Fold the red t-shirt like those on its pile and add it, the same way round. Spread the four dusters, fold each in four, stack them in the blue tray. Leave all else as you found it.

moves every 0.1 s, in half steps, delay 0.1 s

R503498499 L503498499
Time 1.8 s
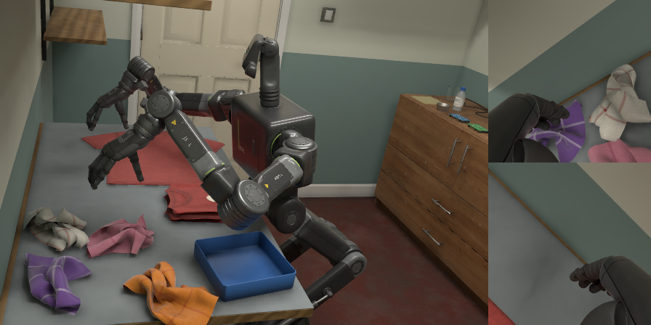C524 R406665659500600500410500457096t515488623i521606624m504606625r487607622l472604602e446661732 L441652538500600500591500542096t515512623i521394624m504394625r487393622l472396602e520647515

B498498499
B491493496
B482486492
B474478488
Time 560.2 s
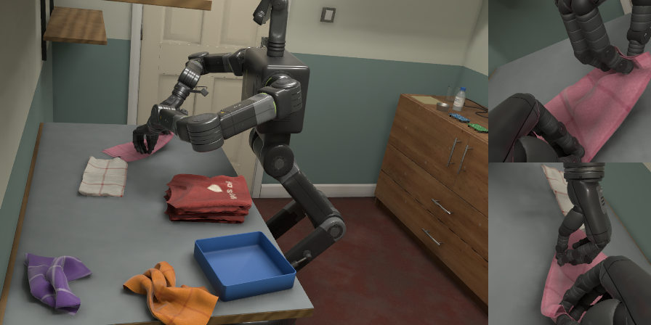C524 R450684715498600497441496419000t517542622i521557625m504557624r488554622l472555610e469638815 L437695688502599514569509428000t513457623i522452625m504448624r487452621l473450610e491636597

L500500500t504479492
hold
L503502499t505481493i497507497
Lt505481492
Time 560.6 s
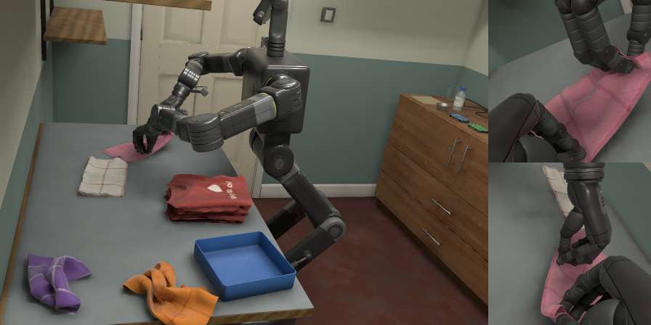C524 R450684715498600497441496419000t517542622i521557625m504557624r488554622l472555610e469638815 L437695688502599514569509428000t512453623i522454624m504447625r488453621l473451609e491636597

L503502499i498508496
Lt506481492m501507497
L502500501
hold
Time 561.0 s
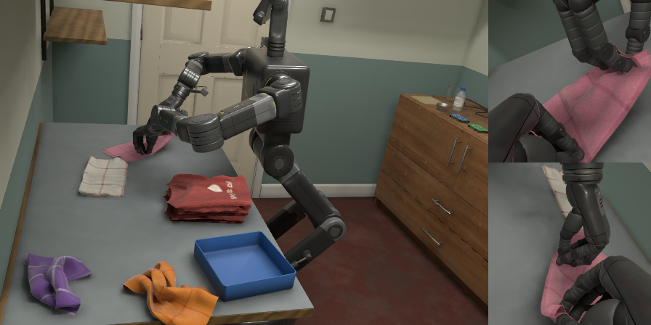C524 R450684715498600497441496419000t517542622i521557625m504557624r488554622l472555610e469638815 L437695688502599514569509428000t511452623i521453624m503446625r488453621l473451609e491636597

L503500499m501507497
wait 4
R503496499
R501486498
R499476495501500498500
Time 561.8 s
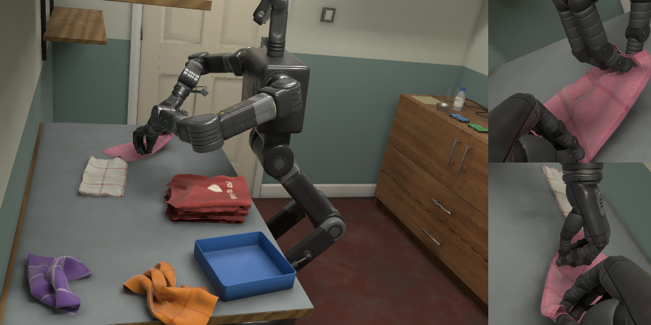C524 R450684715498600497441496419000t517542622i521557625m504557624r488554622l472555610e469638815 L437696688501599514569509428000t512451623i521453625m504446625r488453621l473451609e491636597

R496470491
R493466489503498499500
R492466486e479482485
R490466482503498499500
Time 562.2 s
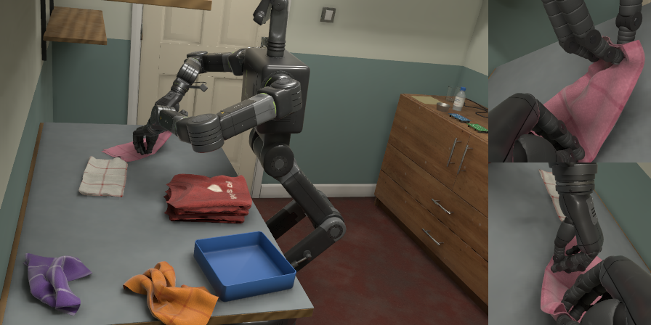C524 R449679714499600498441497419000t517542622i521557625m504557624r488554622l472555610e466636813 L437696688501599514569509428000t512451623i521453625m504445625r488453621l473451609e491636597

R487466478501498498500
R484466476501498498500
R480470472501498498500
R479474469
